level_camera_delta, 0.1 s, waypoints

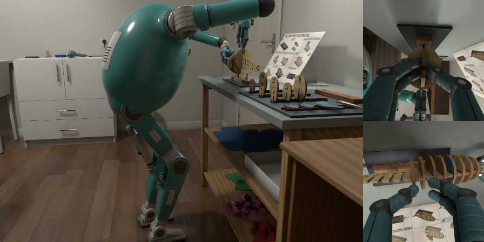R 325 14 1708, -2 98 17, -15 -17 97, 15, tips 0 -17 145, 12 16 146, -12 16 147. L 298 113 1896, 13 47 -88, 99 -1 14, 0, tips 0 9 145, 12 -8 146, -12 -8 146. Base. Camera 1017, 0 24 97, 100 1 0

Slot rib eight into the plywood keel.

R500531500499500500501t500499501i500500500m500500500 L500500500501501501500t500480489i500516493m500515493 B500500500
